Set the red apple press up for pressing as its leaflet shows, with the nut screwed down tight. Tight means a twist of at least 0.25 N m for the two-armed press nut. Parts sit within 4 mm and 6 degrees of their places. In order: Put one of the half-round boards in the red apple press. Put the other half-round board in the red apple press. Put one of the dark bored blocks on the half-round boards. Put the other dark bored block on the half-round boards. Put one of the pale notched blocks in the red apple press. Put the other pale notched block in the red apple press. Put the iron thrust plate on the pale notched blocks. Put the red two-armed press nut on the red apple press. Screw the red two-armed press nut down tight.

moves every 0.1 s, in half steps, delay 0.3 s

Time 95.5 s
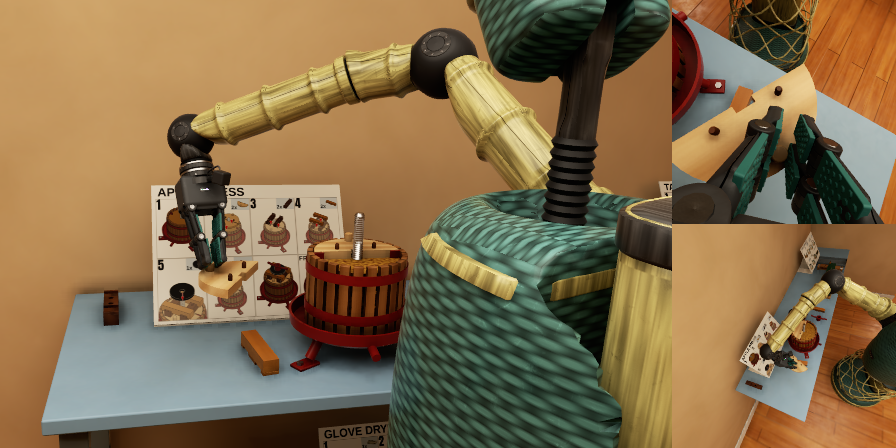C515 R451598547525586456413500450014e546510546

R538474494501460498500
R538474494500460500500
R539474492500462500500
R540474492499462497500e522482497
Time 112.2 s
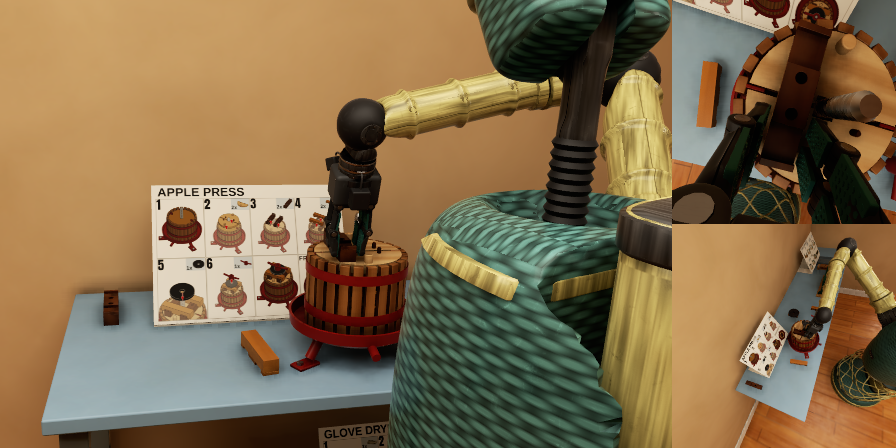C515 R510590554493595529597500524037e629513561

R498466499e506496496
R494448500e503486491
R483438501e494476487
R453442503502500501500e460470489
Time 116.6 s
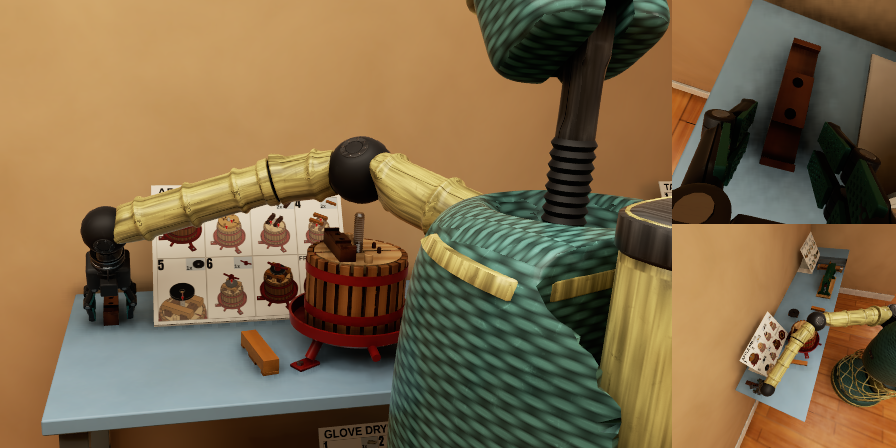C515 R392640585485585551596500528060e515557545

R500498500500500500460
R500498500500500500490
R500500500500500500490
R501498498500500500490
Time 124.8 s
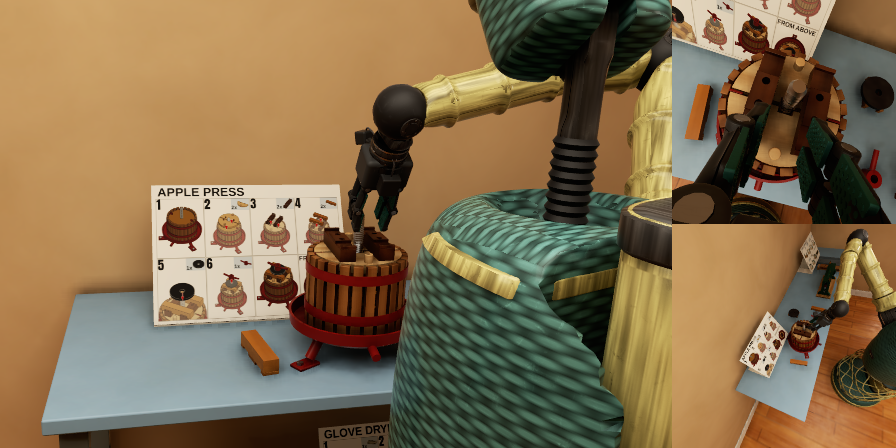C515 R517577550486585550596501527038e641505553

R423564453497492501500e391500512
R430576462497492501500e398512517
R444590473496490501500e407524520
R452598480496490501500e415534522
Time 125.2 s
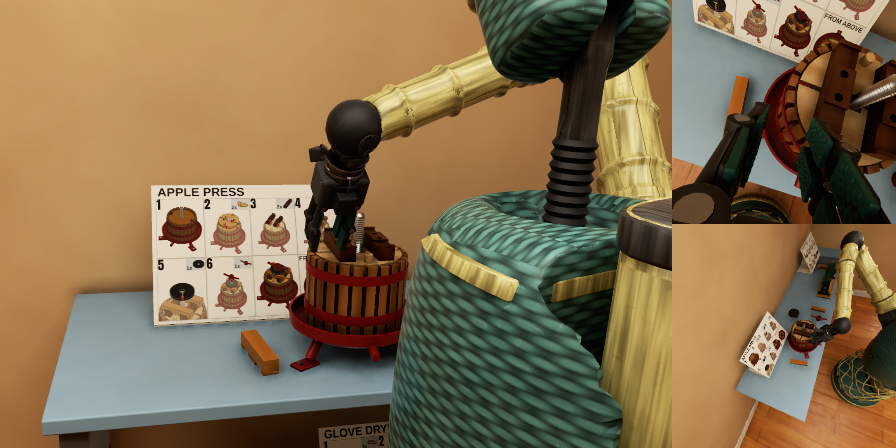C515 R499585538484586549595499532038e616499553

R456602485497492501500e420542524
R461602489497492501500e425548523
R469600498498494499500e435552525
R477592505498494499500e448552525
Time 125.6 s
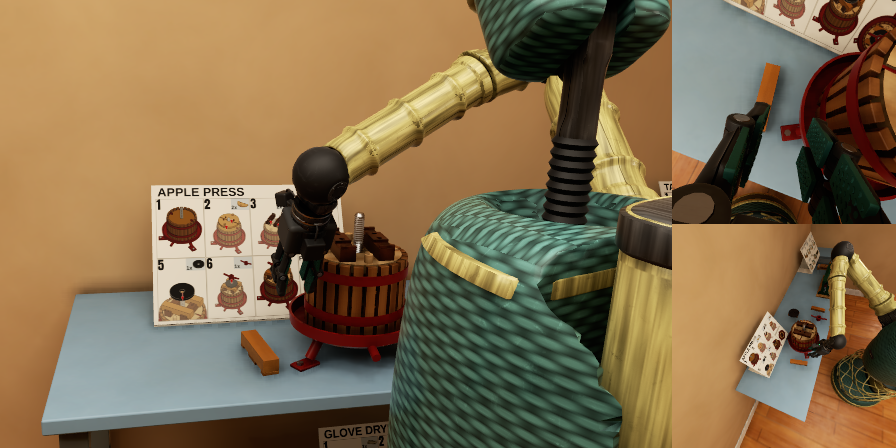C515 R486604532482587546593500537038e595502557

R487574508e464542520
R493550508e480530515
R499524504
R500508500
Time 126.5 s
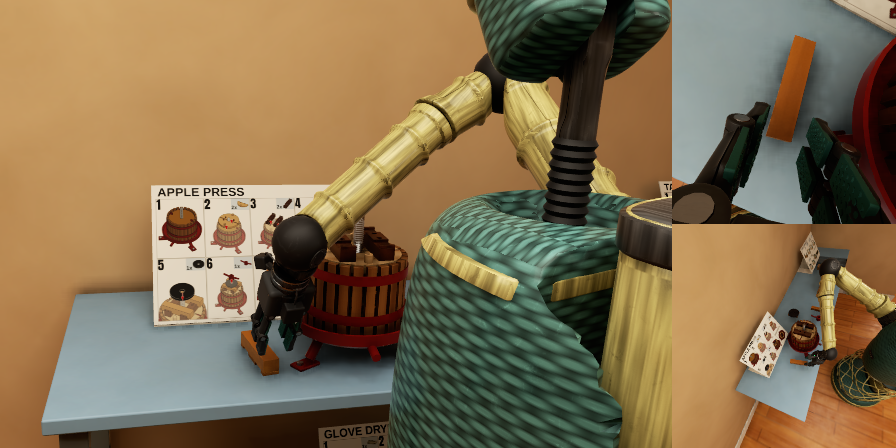C515 R479629533480588544591500542038e577517563

R491534516
R492540518e487530513
R492534516e491530514
R493524515
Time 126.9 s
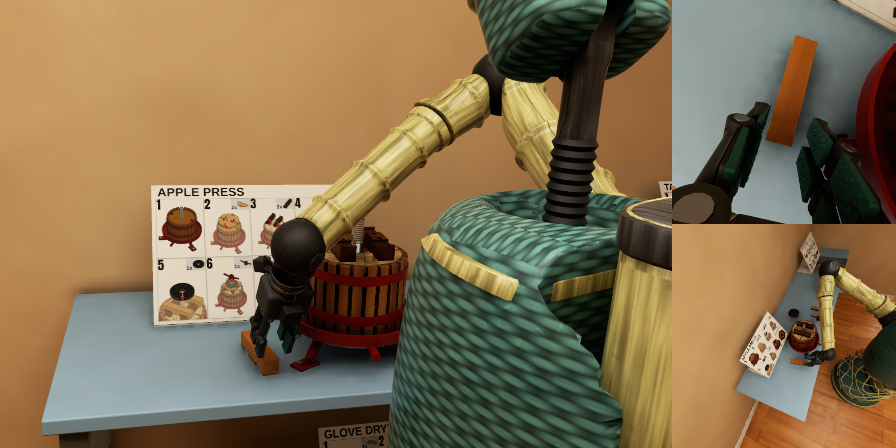C515 R479632534480588544591500542038e576518564

R496512507
hold
hold
R502498501500500500462
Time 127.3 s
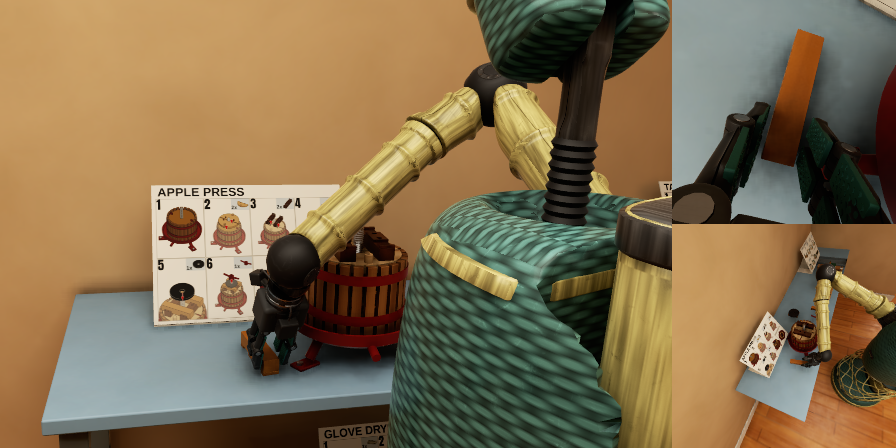C515 R477639538480588544591500542038e573523566

hold
hold
hold
hold
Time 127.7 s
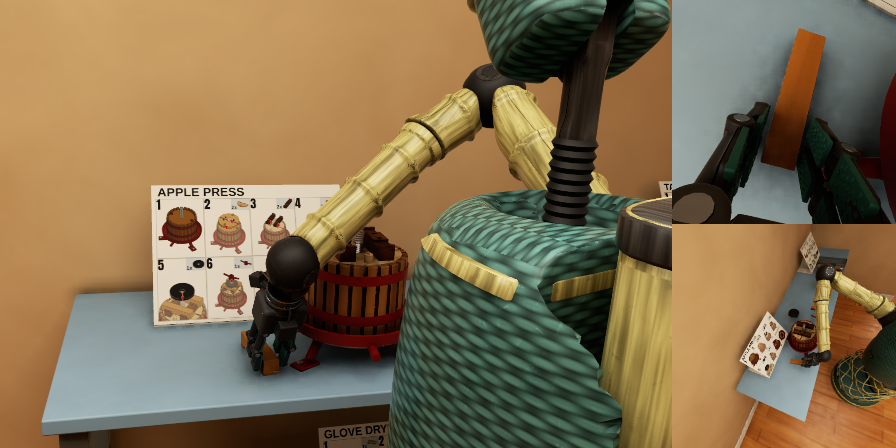C515 R477640538480588544591500542038e573524566

hold
R499486497
R497468497500502500500
R495446496502506501500e511470487
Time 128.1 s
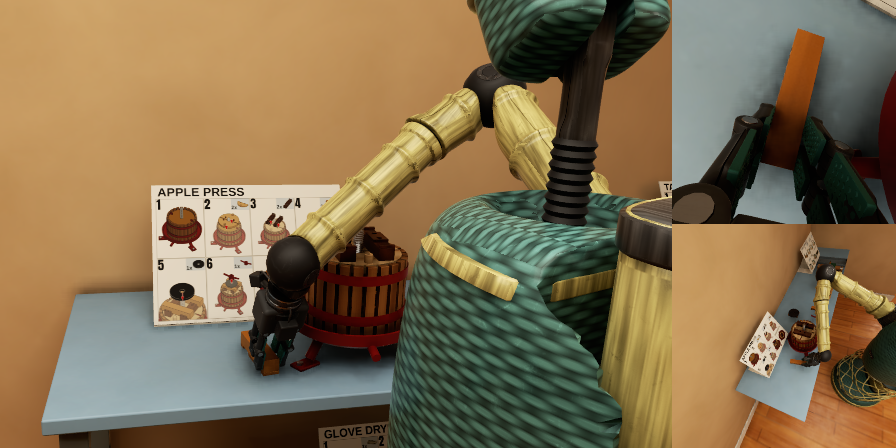C515 R477640538480588544591500542029e573524566

R491432495502512501500e508464482
R485420493500522500500e498456474
R484416492500532500500e488452466
R484418491500536500500e482454465
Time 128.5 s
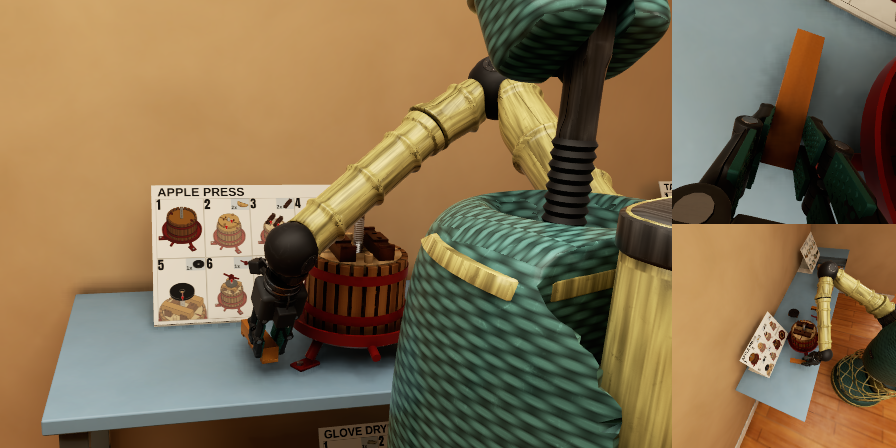C515 R476631538481587545592500539029e575520564

R486424491501536498500e480460466
R488428492501538498500e478462465
R487432494502538501500e480464466
R490434492502536501500e479468468
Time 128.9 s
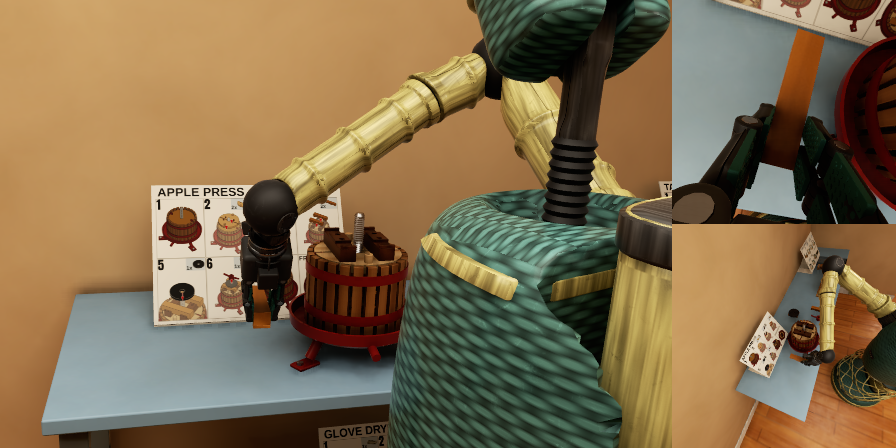C515 R473614536492588547599500517029e574510558

R492436493501536498500e483470469
R495438496501538498500e485472470
R499438497500538500500e491472470
R505438497502536501500e496472473
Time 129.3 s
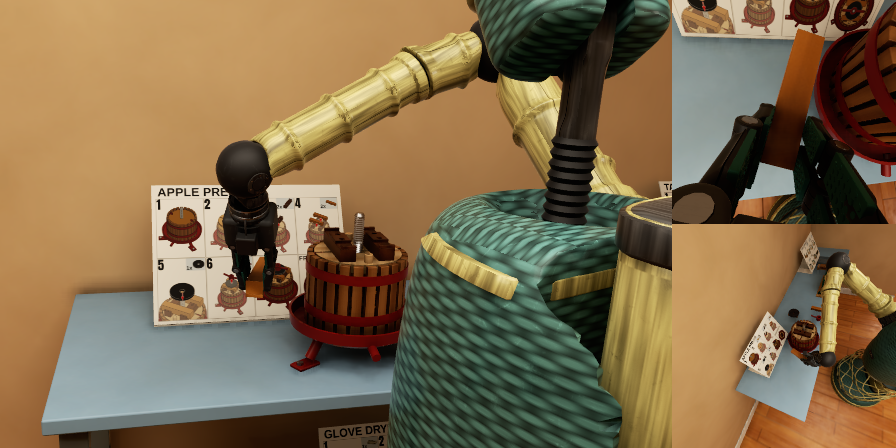C515 R471599535505588548599500489029e570503551

R511440499503536499500
R516444501501536498500
R522444505500536500500
R531448508500538500500e521480488
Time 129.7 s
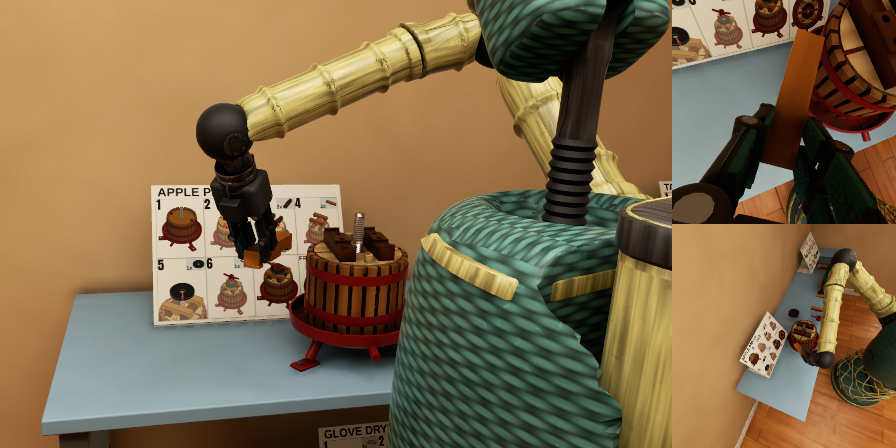C515 R472586534518588545593500462029e568497545

R540454511501538498500e527484494
R546464515501536498500e533486496
R551468519501536498500e539486496
R556474523501538498500e544488500
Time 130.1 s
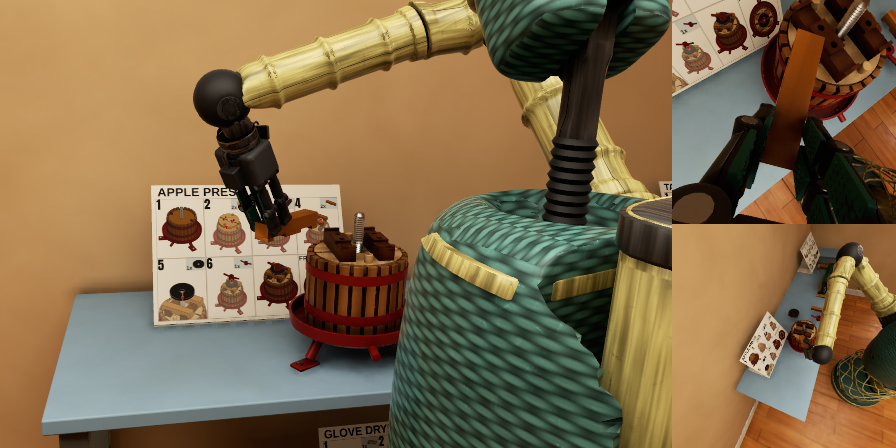C515 R477575535529588537579500438029e571491541

R558482528500538500500e547492505
R560494535500536500500e550496508
R563504538501536498500e549500512
R559518539501534498500e543508516
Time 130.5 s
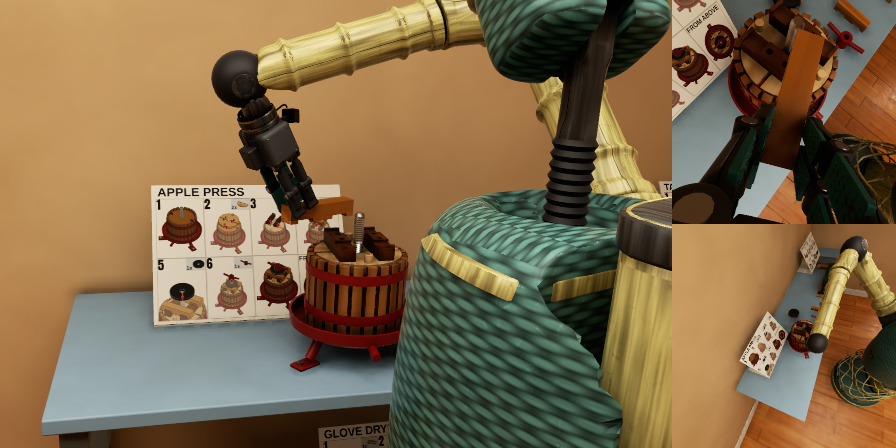C515 R489569539539588528558500419029e580488541

R553530539501530498500e538512519
R540540532501524498500e525516519
R527542526500518500500
R514538515500510500500
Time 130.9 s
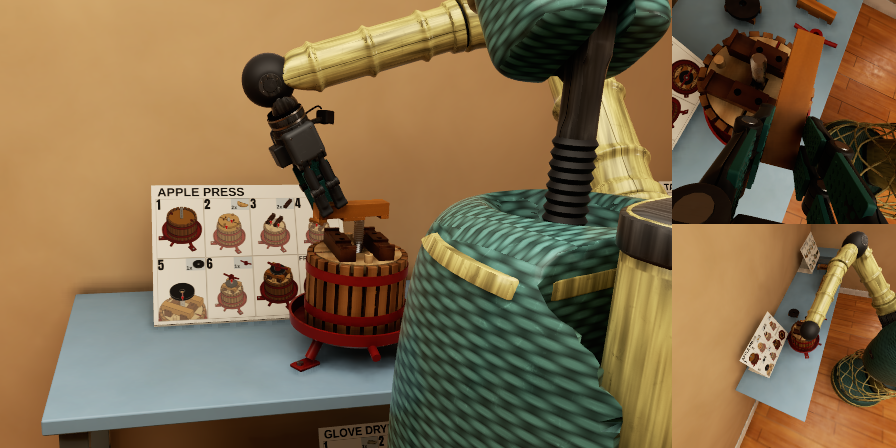C515 R502571548544588517536500407029e590489543

R506530508
R501516503
hold
R498498499
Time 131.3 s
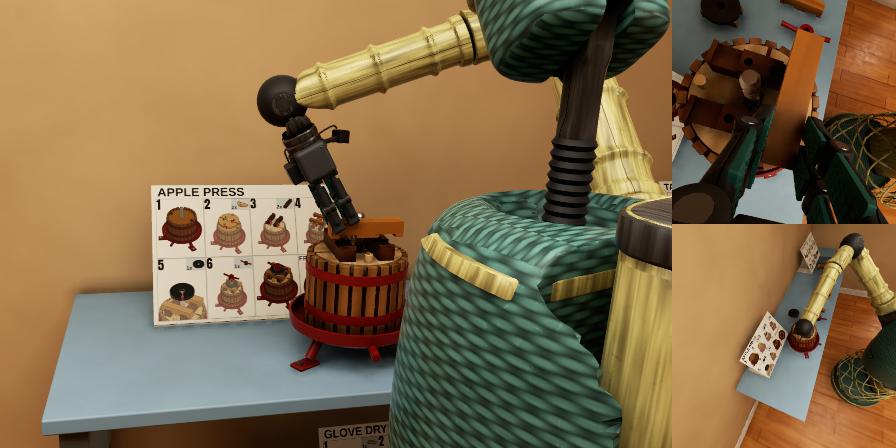C515 R507579553546588511525499403029e594492547

hold
hold
hold
R500504500
R500508500
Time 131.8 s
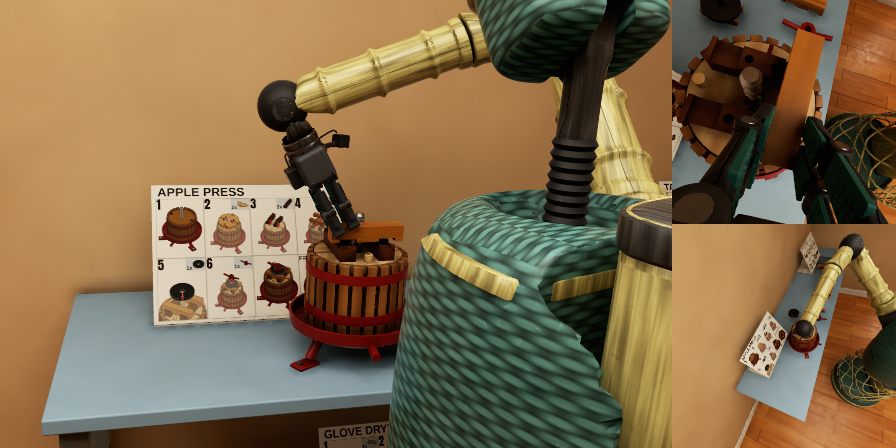C515 R507581553546588512525500403029e594492548

R500508500
R500508500
R498508499
R498506499
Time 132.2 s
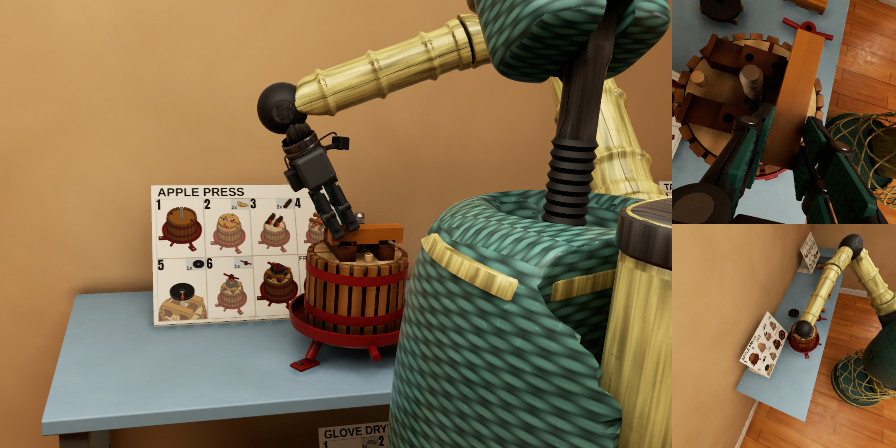C515 R507582553546588512525500403029e594493548

R500506500
R500506500
hold
hold
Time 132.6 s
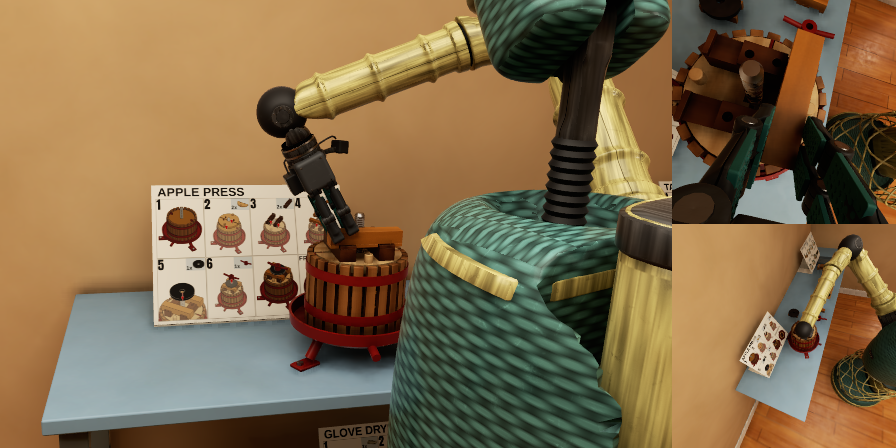C515 R507584553546588512525500403029e593493548

hold
R501502498e502506507
R501506498500500500511
hold
hold
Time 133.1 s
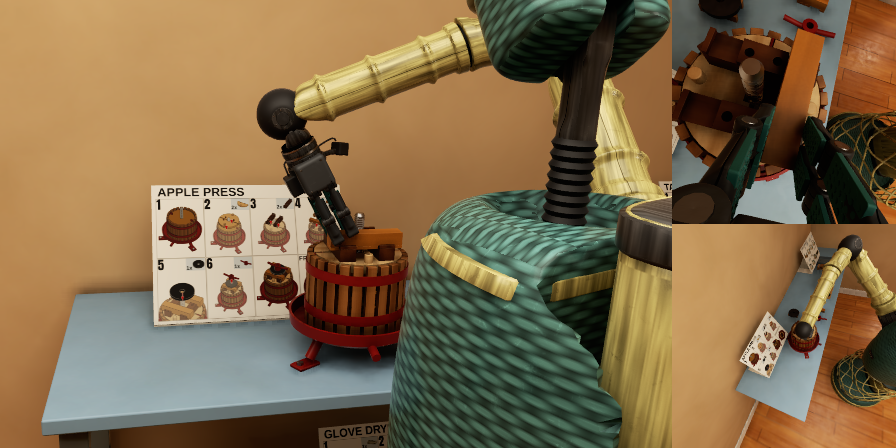C515 R507584553546588512525500403029e593493548

hold
hold
hold
R500486500
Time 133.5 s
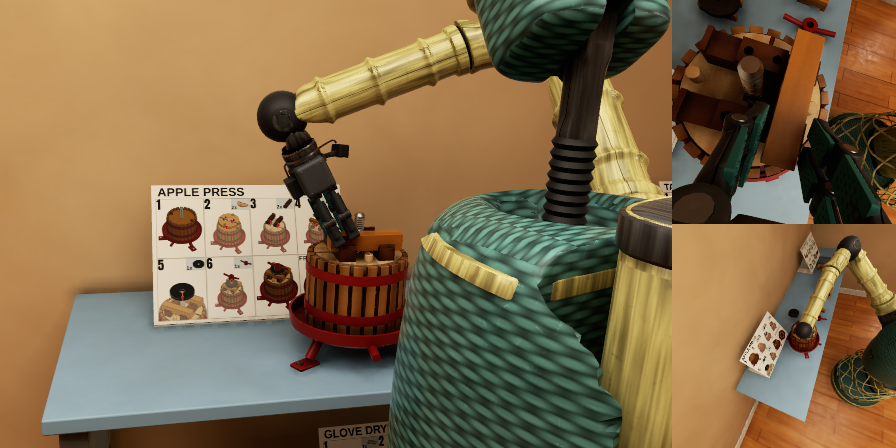C515 R507585553546588512525500403040e593494549

R500470500
R502452501
R509440503499502502500e523484487
R534438511498512506500e559488492
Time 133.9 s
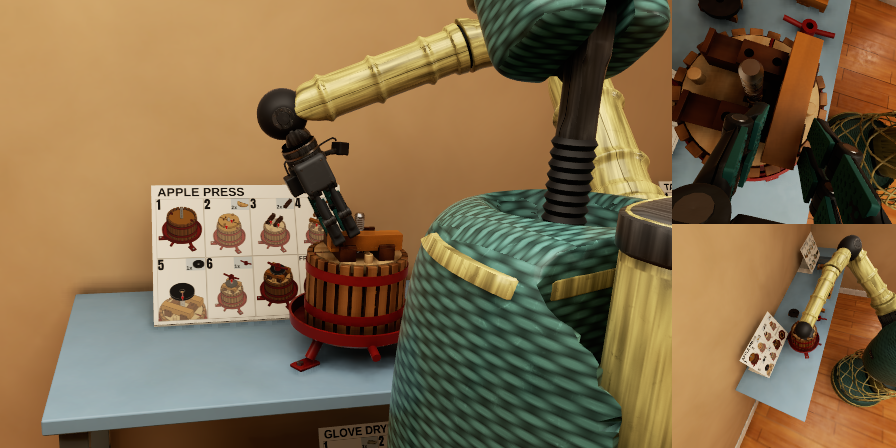C515 R507583553546588512525500403040e593494549

R565448521498520512520e594496497
R585466530499526516500e618506501
R590482532499530516500e625516504
R589498532499532516500e621526502
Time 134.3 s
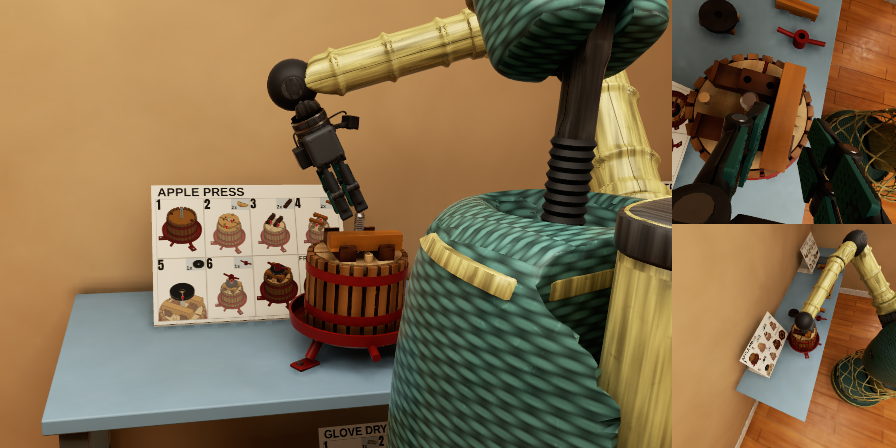C515 R512571555544589508519500402040e600491546

R583512530501532517500e618532501
R577522528501532517500e611538501
R571528526503532518500e608542498
R568534523503532518500e602546496
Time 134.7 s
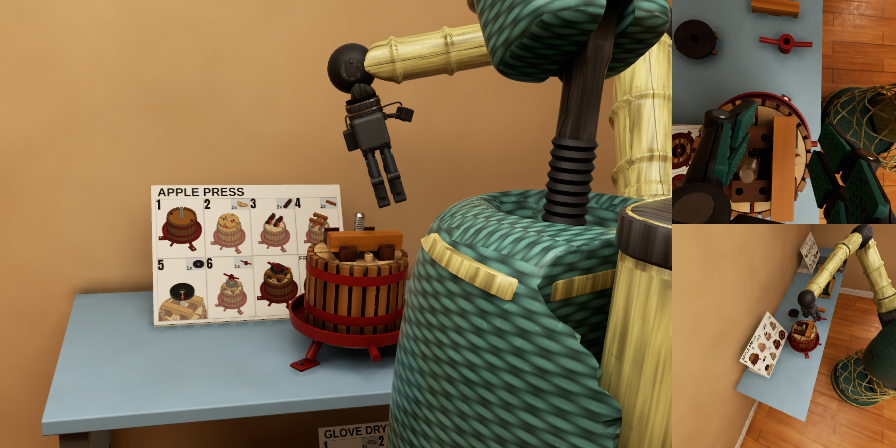C515 R531569562532595499497500400060e626494547

R565538521504532518500e599550493
R563538521507532517500e596554490
R561538520507532517500e595558487
R561536520508532515500e594564485
